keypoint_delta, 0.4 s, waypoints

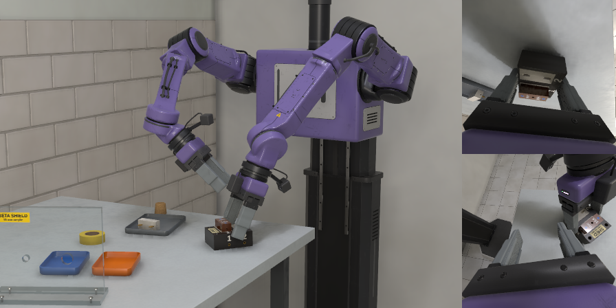R -22 378 1795, 70 71 -13, -18 0 -98, 66. L 3 458 1672, -37 92 -12, 32 0 -95, 70. Camera 494, 0 17 99, 100 0 0

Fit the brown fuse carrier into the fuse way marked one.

R499501499500498502502498501 L490502484518499476485500498
